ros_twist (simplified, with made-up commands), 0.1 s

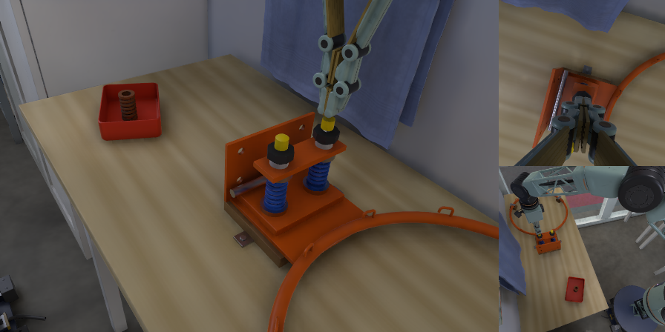R 689 757 198, 0 0 -100, 99 14 0, 0. Camera 1007 358 465, -61 50 -62, 60 80 5

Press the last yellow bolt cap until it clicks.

twist: {linear: {x: 0.000, y: 0.000, z: -0.050}, angular: {x: 0.00, y: 0.00, z: 0.00}}
gripper: {position: 0.000}
